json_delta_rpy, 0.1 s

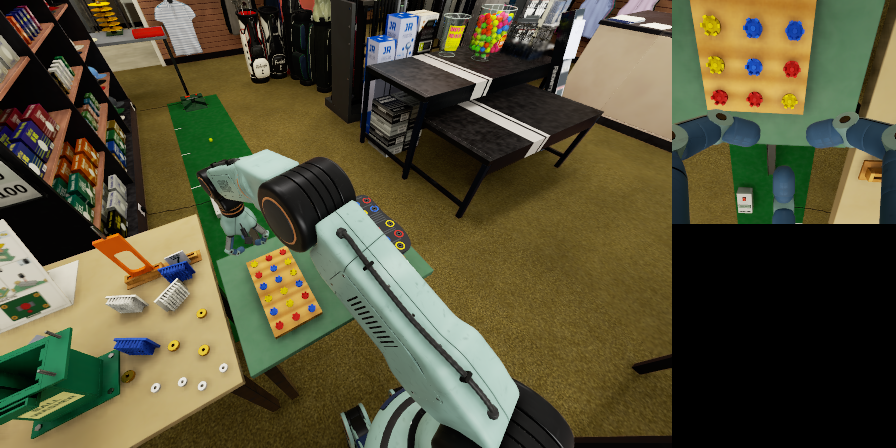R 568 283 147, -1 0 -100, 29 96 -1, 39, tips 0 -28 133, 23 14 132, -23 13 132. Base. Camera 45 184 773, 62 -22 -76, -34 -94 0

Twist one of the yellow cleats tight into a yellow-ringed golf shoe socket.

{"arm": {"position": {"x": 1.8, "y": 1.6, "z": -11.6}, "rotation": {"roll": -0.3, "pitch": -0.3, "yaw": -0.5}}}
